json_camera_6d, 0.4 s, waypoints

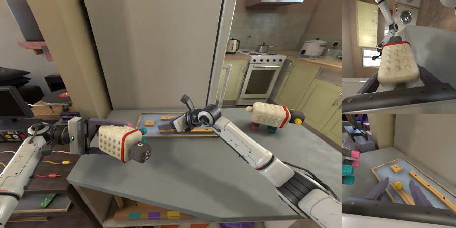R -21 48 651, -59 17 79, 70 -38 60, 72. L -193 91 506, 98 9 18, -14 95 28, 102. Base. Camera 453, 0 -84 -54
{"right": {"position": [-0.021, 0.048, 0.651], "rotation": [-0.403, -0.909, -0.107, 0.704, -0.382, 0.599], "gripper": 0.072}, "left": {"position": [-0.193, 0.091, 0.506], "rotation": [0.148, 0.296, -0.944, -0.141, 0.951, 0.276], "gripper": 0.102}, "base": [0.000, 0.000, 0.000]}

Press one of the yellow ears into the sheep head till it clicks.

{"right": {"position": [-0.025, 0.061, 0.664], "rotation": [-0.393, -0.913, -0.108, 0.706, -0.375, 0.601], "gripper": 0.044}, "left": {"position": [-0.193, 0.091, 0.506], "rotation": [0.148, 0.283, -0.948, -0.136, 0.955, 0.264], "gripper": 0.092}, "base": [0.000, 0.000, 0.001]}
